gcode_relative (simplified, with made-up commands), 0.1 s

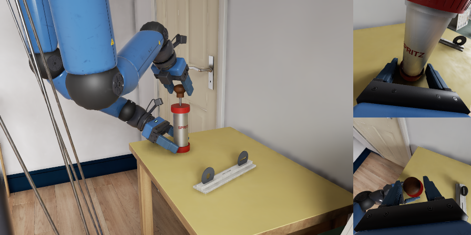R 457 111 206, 55 33 -77, 52 -85 0, 57. L 453 116 20, 53 -73 -42, -81 -59 0, 74. Camera -35 -749 421, 46 84 -30, 87 -49 -2

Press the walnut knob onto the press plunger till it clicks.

T2 G91 G1 X0.0 Y0.0 Z0.0 A0.0 B0.0 C0.0 S79.5
